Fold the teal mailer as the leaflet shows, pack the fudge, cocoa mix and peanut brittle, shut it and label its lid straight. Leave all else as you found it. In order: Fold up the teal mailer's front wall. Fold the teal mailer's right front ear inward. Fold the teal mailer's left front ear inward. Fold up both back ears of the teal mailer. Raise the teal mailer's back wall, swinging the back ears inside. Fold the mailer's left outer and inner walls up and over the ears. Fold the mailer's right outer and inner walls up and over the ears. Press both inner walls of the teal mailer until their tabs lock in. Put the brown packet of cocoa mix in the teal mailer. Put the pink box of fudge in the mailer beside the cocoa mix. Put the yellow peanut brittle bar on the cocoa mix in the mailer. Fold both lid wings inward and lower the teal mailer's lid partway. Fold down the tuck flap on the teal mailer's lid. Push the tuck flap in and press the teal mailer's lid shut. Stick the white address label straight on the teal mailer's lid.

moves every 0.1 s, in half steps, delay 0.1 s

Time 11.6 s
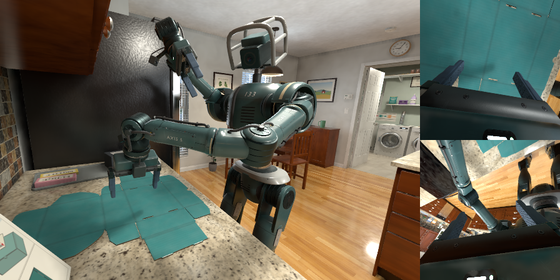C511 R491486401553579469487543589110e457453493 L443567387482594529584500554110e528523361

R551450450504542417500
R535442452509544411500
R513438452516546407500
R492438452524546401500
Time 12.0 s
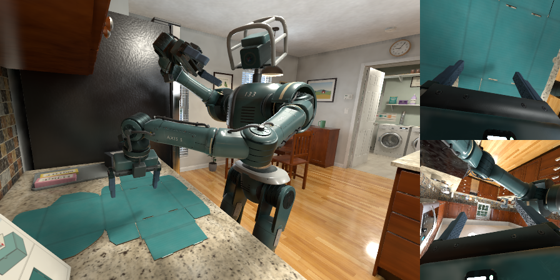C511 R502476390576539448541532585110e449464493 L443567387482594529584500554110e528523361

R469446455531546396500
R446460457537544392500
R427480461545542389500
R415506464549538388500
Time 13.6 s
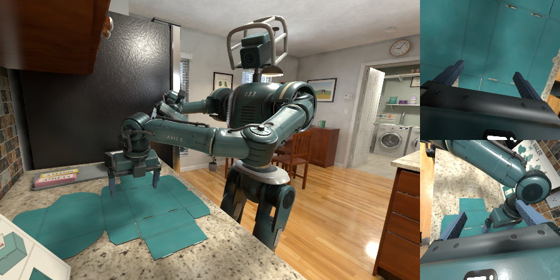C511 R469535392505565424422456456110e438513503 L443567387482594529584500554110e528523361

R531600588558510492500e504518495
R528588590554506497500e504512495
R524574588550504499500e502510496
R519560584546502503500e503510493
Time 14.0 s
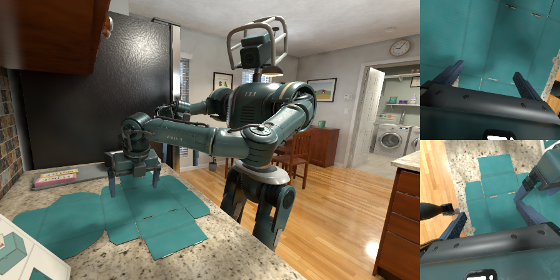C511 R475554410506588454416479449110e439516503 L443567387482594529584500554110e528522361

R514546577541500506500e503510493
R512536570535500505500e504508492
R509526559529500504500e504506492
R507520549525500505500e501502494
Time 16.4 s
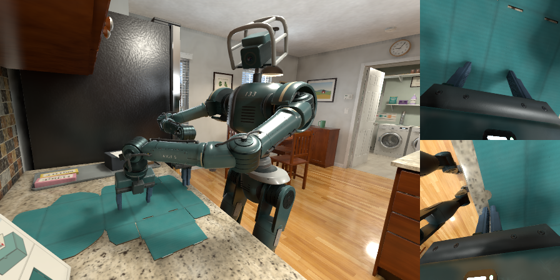C511 R476586436500600500416500446000e442527503 L437585399481594529584500554079e522531371

R499508498499500498500
hold
hold
R512502506 L499522503
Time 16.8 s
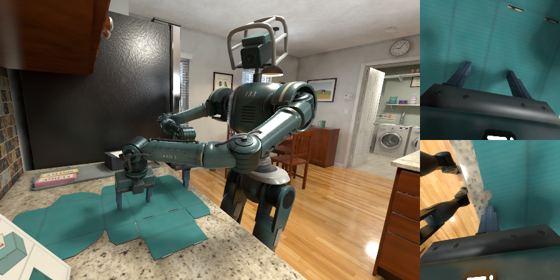C511 R476586436500600500416500446000e442527504 L437585399481594529584500554079e522531371

R523496516 L499526503
R522500514
R509504506
R491506494
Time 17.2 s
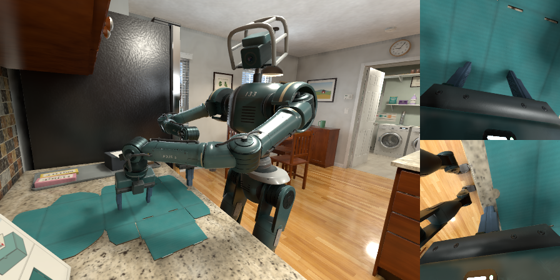C511 R480586439500600500416500446000e442528504 L437585399481594529584500554079e522531371

R478504486
R482506488
R492508496
hold
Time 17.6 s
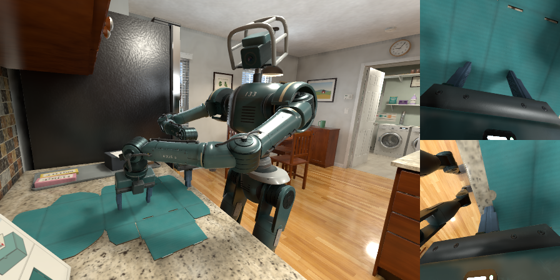C511 R478587438500600500416500446000e442528504 L437585399481594529584500554079e522531371

hold
R493496497
R491484497
R489476495
R488474494
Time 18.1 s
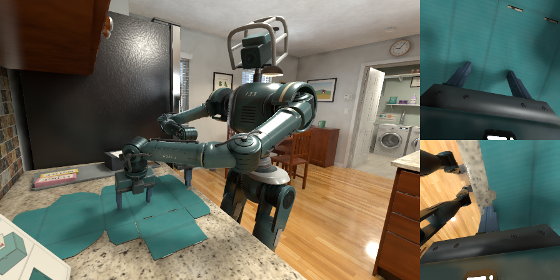C511 R478585437501600500416501446000e442528504 L437585399481594529584500554079e522531371

R485472493
R484468491
R479468488 L501526502
R482472491
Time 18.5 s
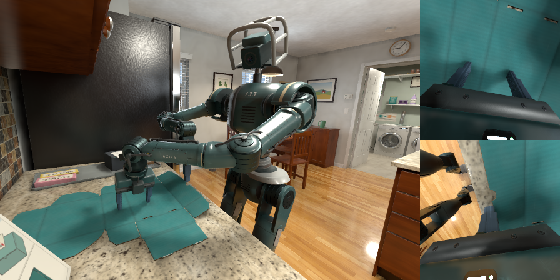C511 R477578437501600500416501446000e441524503 L437585399481594529584500554079e522531371

R497492514
R513518537
R511546541
R495558528
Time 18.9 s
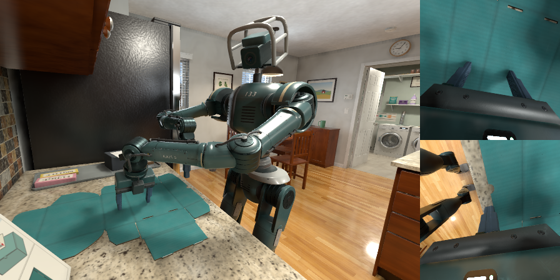C511 R478579441500600500416500446000e441526508 L437585399481594529584500554079e522531371

R490540514
hold
R497502499
hold
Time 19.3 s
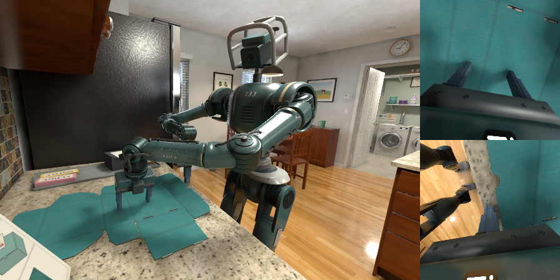C511 R476586444500600500416500446000e441528511 L437585399481594529584500554079e522531371

hold
hold
R496502498
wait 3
R488504494
R478506489
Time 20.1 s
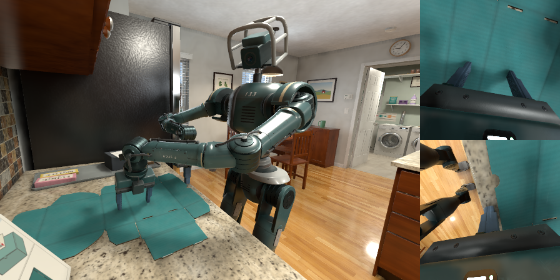C511 R476586444500600500416500446000e441528511 L437585399481594529584500554079e522531371

R480498489
R487486492
R483474490
R478466486
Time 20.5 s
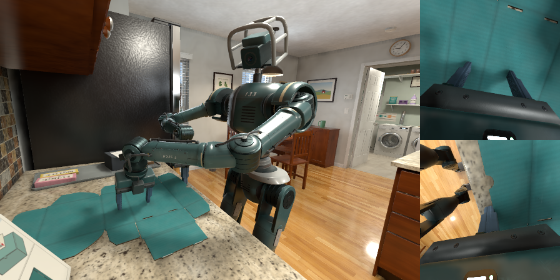C511 R474585443501600500416501446000e441527511 L437585399481594529584500554079e522531371

R471462483e492470491
R465462478
R455464470496500501500
R446470464494500499500
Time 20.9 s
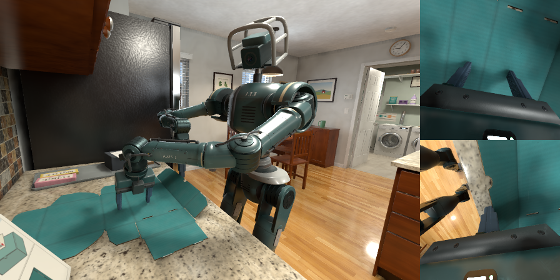C511 R469576440501600501416501446000e439520509 L437585399481594529584500555079e522531371

R436480459491500497500
R432494457487500495500
R434504460485500493500
R438512463488500494500
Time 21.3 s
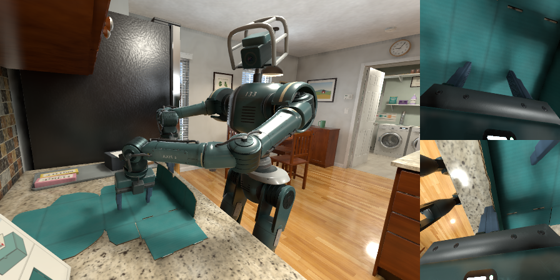C511 R459571433504600495416501446000e439519509 L437585399481594529584500555079e522531371

R442526465492500496500
R447534469
R460530477
R471526483
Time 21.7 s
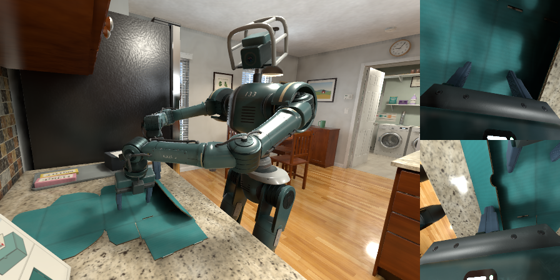C511 R448575426509599489416502445000e439521507 L437585398481594529584500555079e522531371

R477530487
R480526492
R497500507
R517476525501502504500
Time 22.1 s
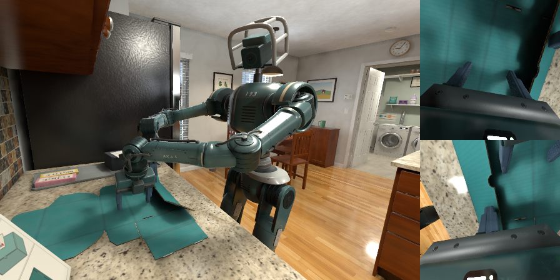C511 R446577425509599489416502445000e440522506 L437585398481594529584501555079e522531371

R533476548506500505500
R543490563510500508500e495484535
R542504568514500510500
R535512568514500510500
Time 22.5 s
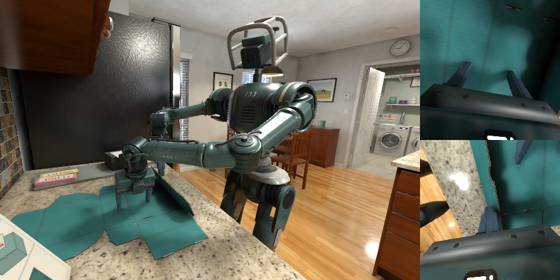C511 R454573435504600494416500446000e439519514 L437585398481594529584500555079e522531371

R514518573511500505500
R489522576
R476524577
R468520570
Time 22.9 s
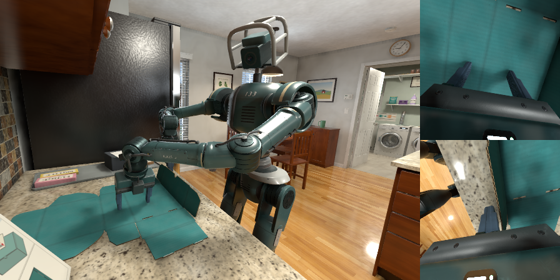C511 R457576450500600500416500446000e439519523 L437585398481594529584500555079e522531371

R441498531
R416476490
R423474463
R446482452
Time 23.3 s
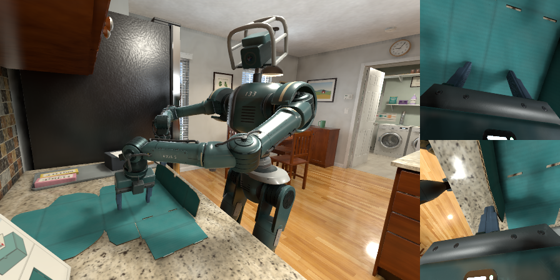C511 R442575456500600499416500446000e440516531 L437585398481594529584500555079e522531371

R466488443
R482490435e489490435
R501494434e493496437
R514496439e498502443
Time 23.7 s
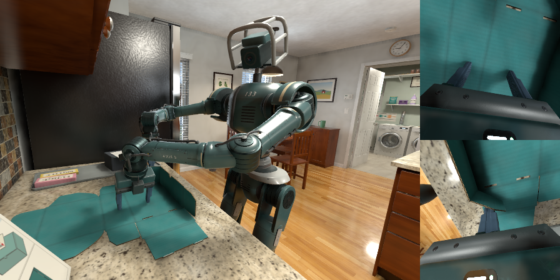C511 R437572444501600500416501445000e438516517 L437585398481594529584500555079e522531371

R527500447
R537504455
R543508468
R545510481500500500500
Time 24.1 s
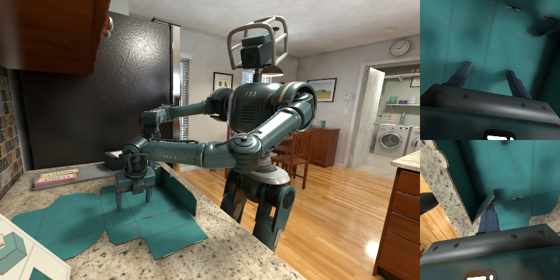C511 R443572434500600500416500446000e438516509 L437585398481594529584500555079e522531371

R540510492
R534510496
R523508501
R514506503
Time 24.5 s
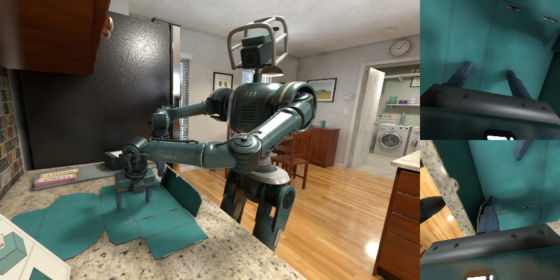C511 R452573431500600500416500446000e439518506 L437585398481594529584500555079e522531371

hold
hold
hold
R469500480500500500540 L520486491499498498460
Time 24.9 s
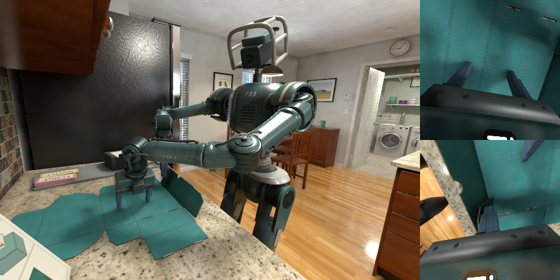C511 R454574432500600500416500446000e439519506 L437585398481594529584500555079e522531371

R440500461500498500540 L542450481498498497460e536480451
R433506456500498500540 L564430473491498494460
R440516459500498500540 L587440474483498490460
R442532462500498500540 L597452475478500486460
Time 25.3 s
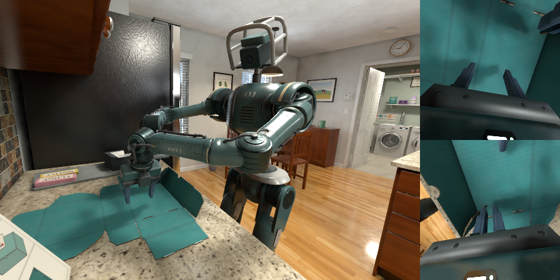C511 R442575424500600500417500445021e440519499 L448575394484596523583500556054e531526359

R449544467500500500534 L600458475479500483460
R463546477e511512473 L600458475479500483460
R475542485e509510482 L602462479479500483500
R488540494e508514490 L603472495484500487500
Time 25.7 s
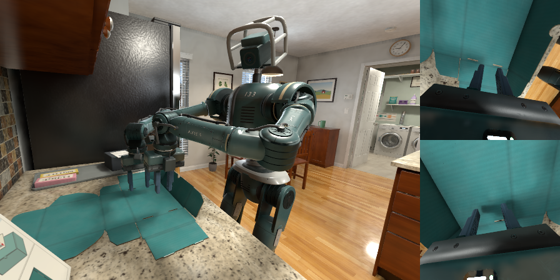C511 R433582419501600501417501445053e442521493 L467566390493599509583501556022e539521353

R496538498 L604484514490500492500
R498530501 L601496527
L591510530499500496500
L564532522
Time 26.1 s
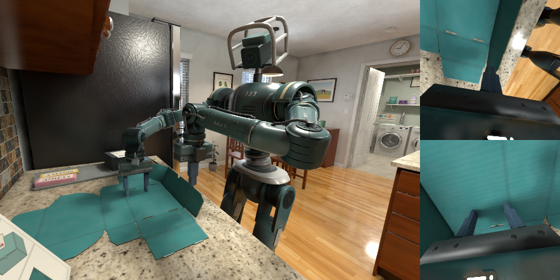C511 R432586418500600500417500445059e443522491 L490562392498600500583502556000e550520347

L531554510
L495568496
L468566481
L452530462
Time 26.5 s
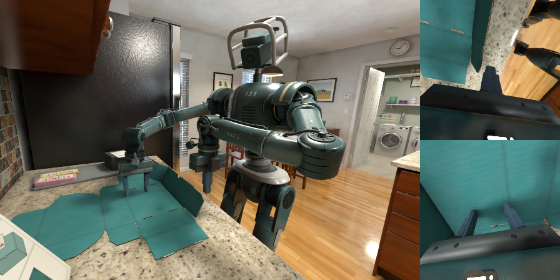C511 R432586418500600500417500445059e443522491 L498572395499600500583500556000e556525346

L444492451
L439482454e472480502
L436484471e461482507
L434486492
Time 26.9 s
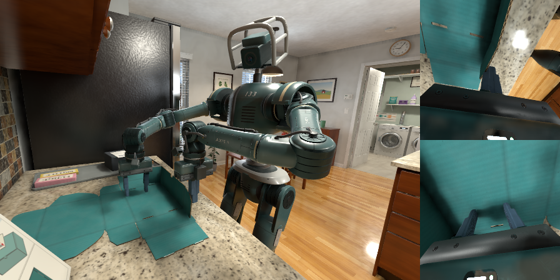C511 R432586418500600500417500445059e443522491 L485574386500600500583500556000e549523348

L435488508
L438492523
L447498536
L458502546
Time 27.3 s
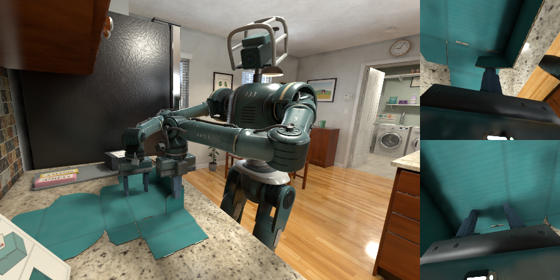C511 R432586418500600500417500445059e443522491 L474571388500600500583500556000e540522352

L472504551
L486506553
L498510550
L506512540
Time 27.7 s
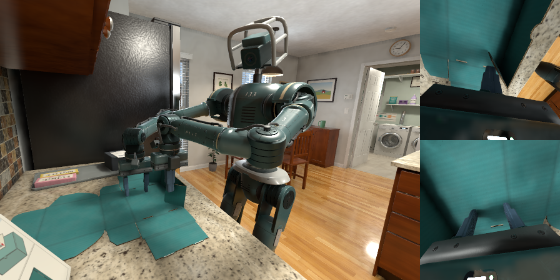C511 R432586418500600500417500445059e443522491 L468571399500600500583500556000e531523358

L509510530
L509508520
L506506513
hold
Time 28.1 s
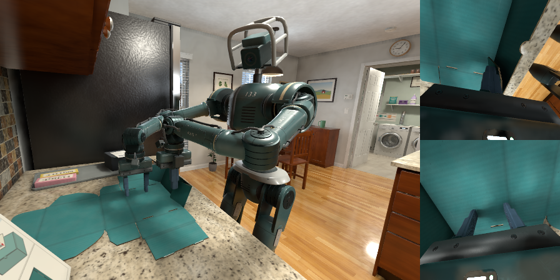C511 R432586418500600500417500445059e443522491 L471573407500600500583500556000e530526360

L497504499
hold
hold
hold
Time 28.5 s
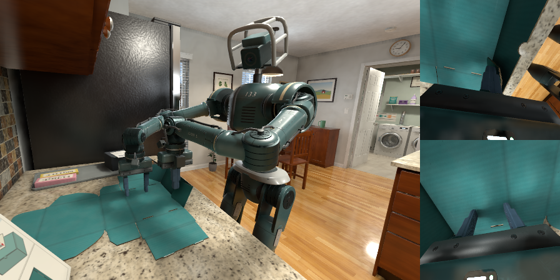C511 R432586418500600500417500445059e443522491 L471573408500600500583500556000e530526360

hold
L496504498
L493506497
hold
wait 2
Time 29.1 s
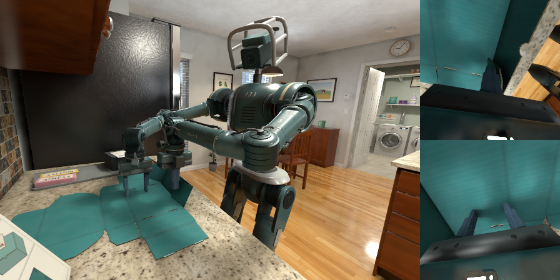C511 R432586418500600500417500445059e443522491 L470574407500600500583500556000e529526361

hold
R474500508490518492460 L469504473506480505500
R453470516484536487460 L442504448512460511500
R445460519488546489460 L438504438514452510500
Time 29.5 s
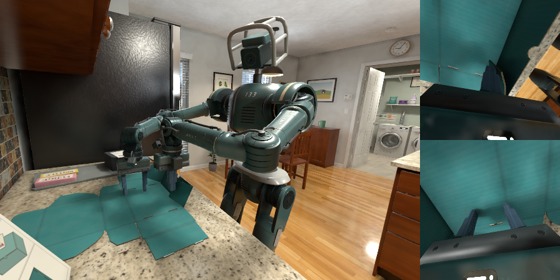C511 R428584419503600495412501452054e442522493 L466574403497600503576500565000e530526360

R456466518494550495460 L449502440510450508500
R462482519502552499460 L465504439505450504500e504492495
R462492519506552501500 L476506437500450500500
R464496518507552503500 L481506438497448495500
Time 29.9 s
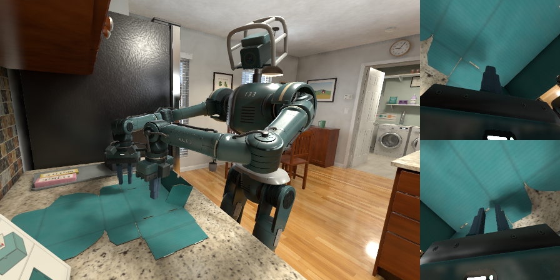C511 R417578423504600491400503494014e440520499 L455575388491599507542498591000e531526359

R465496519508552502500e498486501 L487506439495448493500
R465496519508552502500 L487506439495450493500
R464496518507552503500 L489506437495450493500
R465502519506550501500 L490508436497450492500
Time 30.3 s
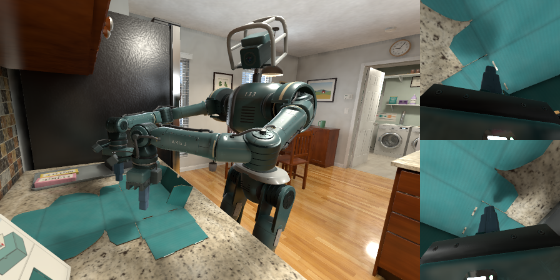C511 R410577427500600496404501529000e440518499 L453576376495600502509499600000e530525360

R461506522506552501500 L493512437498448494500
R458514524503552501500 L497520436498448497500
R453522527500552500500 L501524431497448499500
R452528528500552500500 L506528431500450500500
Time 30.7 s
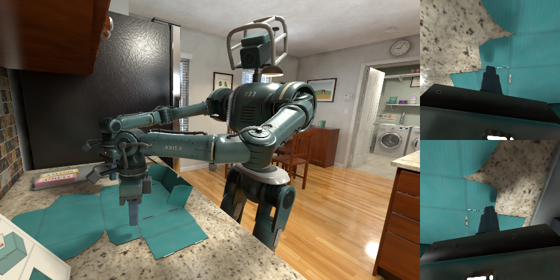C511 R401579432499600499423500564000e440518498 L451579362499600499469500595000e528524362

R455530526500548500500 L506530435501452502500
R473528514500528500500 L503528462498470501500
R492526503 L499526488
R504520495 L495518506
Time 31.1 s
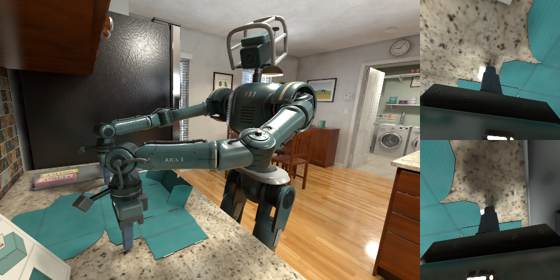C511 R394585436499600499444500583000e441520495 L452586351499600499444500583000e527525362

R508512490 L494512512
R512510482500500500500 L488512518
R517512476 L484512523
R514512481 L484512523
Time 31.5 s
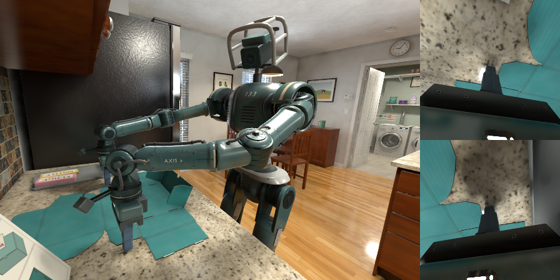C511 R395586435498600500445499584000e442521493 L451587352499600498443501582000e526526364

hold
hold
hold
R506500491 L494500509
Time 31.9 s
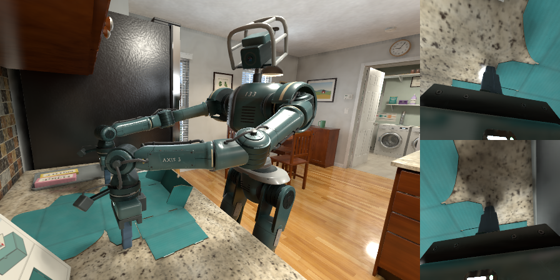C511 R395586434498600500445499584000e442521493 L451587353499600498444501582000e525526365

R504488492 L496490508
R501478497 L498480501
R502472496e496480508 L498474504501500502500
R504474495 L496472508
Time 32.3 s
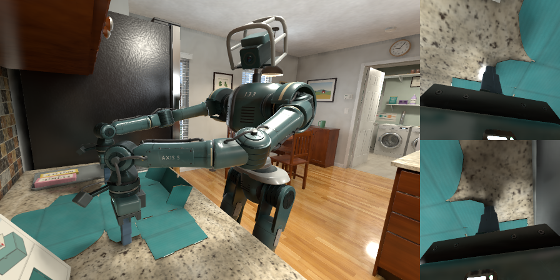C511 R396583433499600499444500583000e441519494 L450583354499600499444500583000e525525364

R504474492 L494474509e497482495
R508472487 L492474513
R508474490 L492474510
R494492509 L508492490
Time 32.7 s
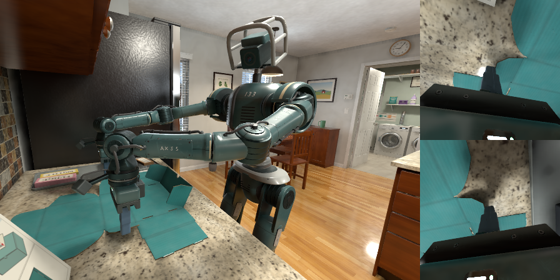C511 R397577432499600499445500583000e441517494 L449578355499600499444500583000e525522363

R478514532 L520514469
R482542527 L518542473
R494556509 L506556491
R501540502 L502540499
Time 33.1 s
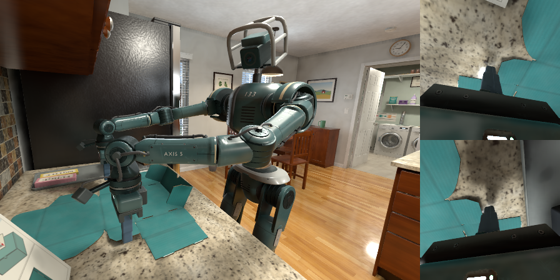C511 R394583436499600499444500583000e441518496 L452583351498600499444500583000e527523362

R500512500
hold
R500500500
hold
